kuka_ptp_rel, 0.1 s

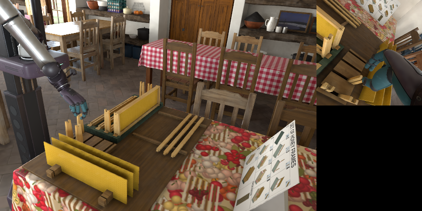R joints 59 51 40 126 16 -20 -59, 457 -96 954, 0 0 -100, 100 6 0, 24, tips 15 27 124, 24 66 125, 7 67 125, -10 40 66, -21 39 60. Torso joints 824. Base. Camera 1234 -802 1526, -41 79 -45, 88 48 5

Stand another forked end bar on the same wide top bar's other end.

PTP_REL {A1 -0.06, A2 0.76, A3 -0.32, A4 -0.23, A5 -0.36, A6 -0.48, A7 0.18}
GRIP(24.3)
